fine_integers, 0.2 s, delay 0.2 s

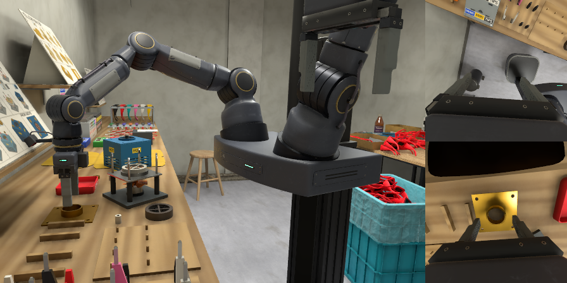R 606 -112 53, 0 0 -100, -27 -96 0, 72. L 299 439 343, 0 0 -100, 0 -100 0, 110. Base. Camera 654 744 337, -46 -87 -17, -88 47 2
60643,-11239,5279,-31118,4214,7,7199,29894,43911,34303,31411,5,-25,11000,0,0,0

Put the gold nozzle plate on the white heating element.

60710,-11210,2300,-31107,4351,23,7199,29913,43896,34297,31418,4,-12,11000,-1,2,3
